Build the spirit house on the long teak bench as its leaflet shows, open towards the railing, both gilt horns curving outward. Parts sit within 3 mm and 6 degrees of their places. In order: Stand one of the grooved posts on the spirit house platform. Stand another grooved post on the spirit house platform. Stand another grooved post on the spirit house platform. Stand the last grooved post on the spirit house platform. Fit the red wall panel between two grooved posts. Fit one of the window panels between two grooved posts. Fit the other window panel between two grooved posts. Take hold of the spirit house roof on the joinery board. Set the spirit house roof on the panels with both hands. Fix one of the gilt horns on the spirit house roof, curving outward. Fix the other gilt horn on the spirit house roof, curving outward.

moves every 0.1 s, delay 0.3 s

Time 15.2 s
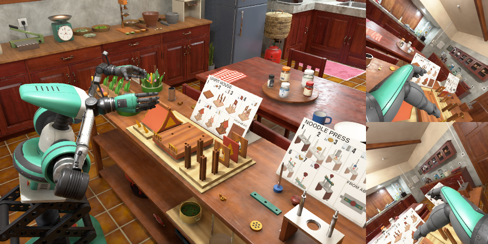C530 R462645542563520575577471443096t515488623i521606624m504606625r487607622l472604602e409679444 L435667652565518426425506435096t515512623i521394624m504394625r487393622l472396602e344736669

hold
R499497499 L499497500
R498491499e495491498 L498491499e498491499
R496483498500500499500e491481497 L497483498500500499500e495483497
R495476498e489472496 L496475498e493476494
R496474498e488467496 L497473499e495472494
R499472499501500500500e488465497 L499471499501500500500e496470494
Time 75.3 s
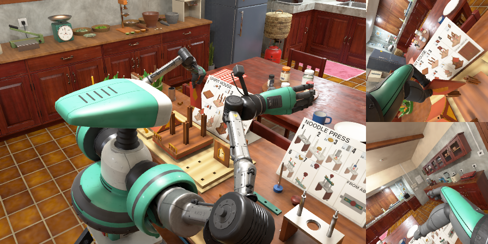C530 R581602462551521583585471455096t515488623i521606624m504606625r487607622l472604602e529620352 L516668619480595523422499438002t515464625i524449626m506446625r490457556l478458551e436657564

L501503500501496499500
L502504501501495499500
L503504501501495499500
L502504501501494498500
L502504500501494498500
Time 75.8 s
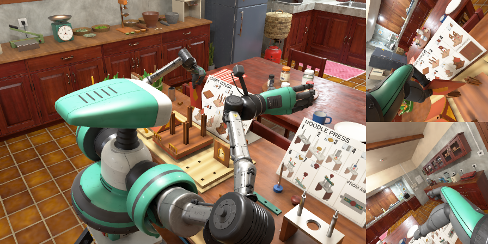C530 R581602462551521583585471455096t515488623i521606624m504606625r487607622l472604602e529620352 L516669619480595524424500435002t515464625i524449626m506446625r490457556l478458551e436657564

L501504500501495499500
L501504500501496500500
L501506501
L500508501
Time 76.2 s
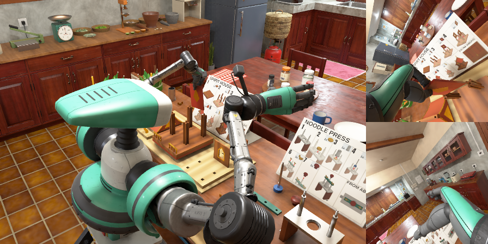C530 R581602462551521583585471455096t515488623i521606624m504606625r487607622l472604602e529620352 L517671620481595523430503429002t515464625i524449626m506446625r490457556l478458551e437658563

L498507502501500500500
L496503503
L496501502501500501500t505488496m500505498
L496500499501500501500
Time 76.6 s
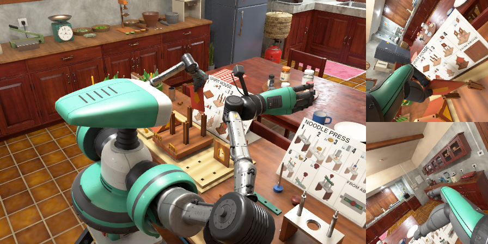C530 R581602462551521583585471455096t515488623i521606624m504606625r487607622l472604602e529620352 L517674620480595524431504428002t515464625i524449626m506446625r490457556l478458551e436659564

L496501497501500501500
L496501497502500501500
L498501497503500502500
L501503497504500503500
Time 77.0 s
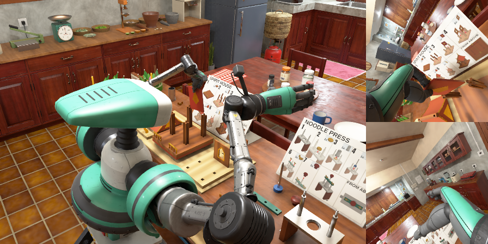C530 R581602462551521583585471455096t515488623i521606624m504606625r487607622l472604602e529620352 L516674620479594525431504428002t515464625i524449626m506446624r490457556l478458551e435660564

L505506493507500505500
L508508489508500507500
L508506489506500505500e504500499
L507503492e505496500
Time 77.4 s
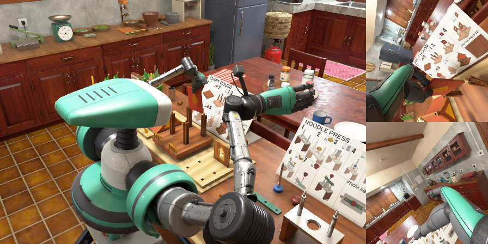C530 R581602462551521583585471455096t515488623i521606624m504606625r487607622l472604602e529620352 L516676619475592531431506428002t516464625i524449626m506447624r490457556l478458551e434661564

L504500497e503498500
L504500501
L503500503
L503500503
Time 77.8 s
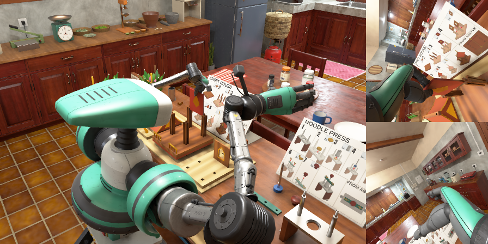C530 R581602462551521583585471455096t515488623i521606624m504606625r487607622l472604602e529620352 L518677616471589536431506428002t516464625i524449626m506447624r490457556l478458551e436660564

L500502500
L498503498
hold
hold
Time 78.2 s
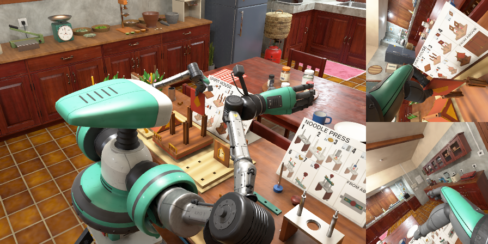C530 R581602462551521583585471455096t515488623i521606624m504606625r487607622l472604602e529620352 L519678617471589536431506428002t516464625i524449626m506447624r490457556l478458551e437661563

hold
Lt503487496
hold
hold
L498499500499504502500
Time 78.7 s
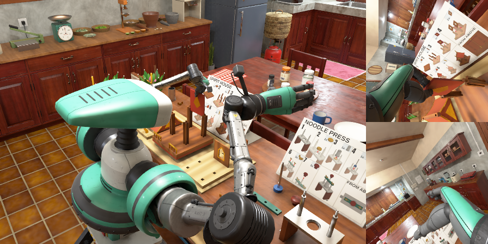C530 R581602462551521583585471455096t515488623i521606624m504606625r487607622l472604602e529620352 L519679617471589536431506428002t516464625i524449626m506447624r490457556l478458551e436661563

L496499499499507503500
L495499498499506502500
L496500498
L499500499
L502500501
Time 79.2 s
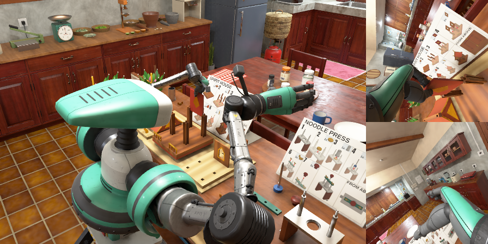C530 R581602462551521583585471455096t515488623i521606624m504606625r487607622l472604602e529620352 L518678616471588537426504432002t516464625i524449626m506447624r490457556l478458551e435661564

L503500502
L503499502
L503499502
L503499502
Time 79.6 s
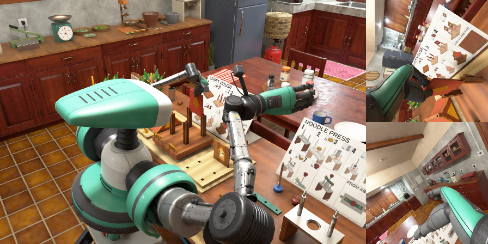C530 R581602462551521583585471455096t515488623i521606624m504606625r487607622l472604602e529620352 L518679616471588537426503433002t516464625i524449626m506447624r490457556l478458551e434661564

L503499502
L502499502
L500500500
L498500498
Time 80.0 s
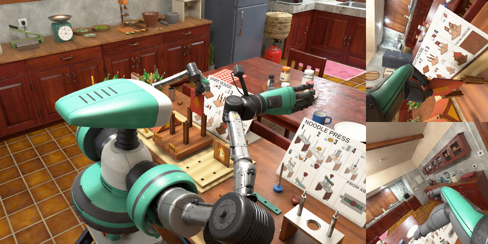C530 R581602462551521583585471455096t515488623i521606624m504606625r487607622l472604602e529620352 L519679617471588537426503433002t515464625i524449626m506447624r490457556l478458551e436661564

L497499498
L497499498
hold
hold
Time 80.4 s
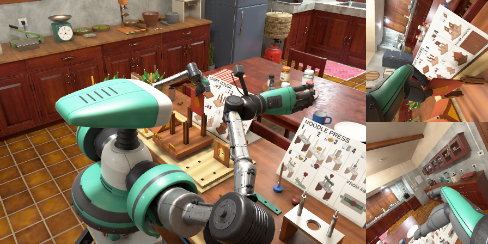C530 R581602462551521583585471455096t515488623i521606624m504606625r487607622l472604602e529620352 L519678617471588537426503433002t515464625i524449626m506447624r490457556l478458551e436661564

hold
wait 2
L500508500
L500517499t502487496
L500526499
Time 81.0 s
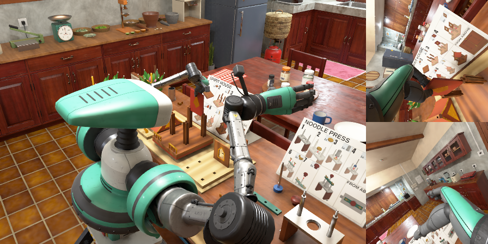C530 R581602462551521583585471455096t515488623i521606624m504606625r487607622l472604602e529620352 L518679617471588537426503433002t515464625i524449626m506447624r490457556l478458551e435661564

L500529500
L500532500
L500532500
L500531499e495507499
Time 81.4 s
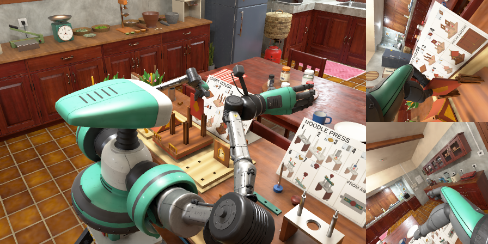C530 R581602462551521583585471455096t515488623i521606624m504606625r487607622l472604602e529620352 L518686617471588537426503433002t515464625i524449626m506447624r490457556l478458551e434663564

L500528499
L500522499
L500518499
L500511500
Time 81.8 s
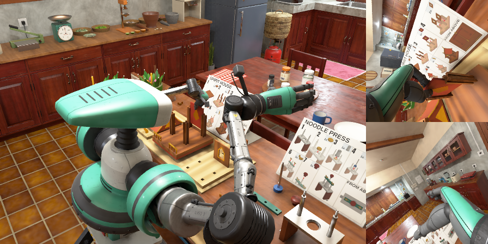C530 R581602462551521583585471455096t515488623i521606624m504606625r487607622l472604602e529620352 L519699617471588537426503433002t515464625i524449626m506447624r490457556l478458551e432668563

L500508500
L500504500
hold
hold
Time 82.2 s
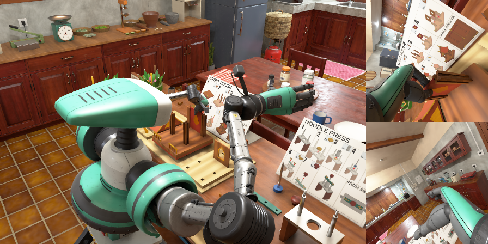C530 R581602462551521583585471455096t515488623i521606624m504606625r487607622l472604602e529620352 L519706617471588537426503433002t515464625i524449626m506447624r490457556l478458551e432670563

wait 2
Lt501494499i499501500m500502499
Lt500501500i500499500m500501500
Lm500499500
Lt500501500i500498501m500498500
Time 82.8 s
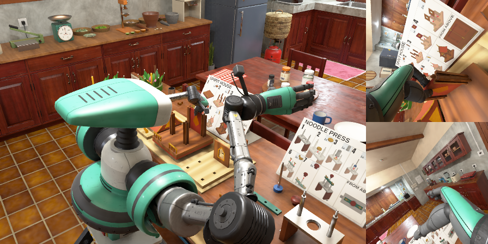C530 R581602462551521583585471455096t515488623i521606624m504606625r487607622l472604602e529620352 L519707617471588537426503433002t515464625i524448626m506446625r490457556l478458551e432670563

Lt500501500i501493502m500497500
Lt500502499m500496500
Lt500507499i499490499m500491500r500501504l500501503
Li499490499m500491501r500501503
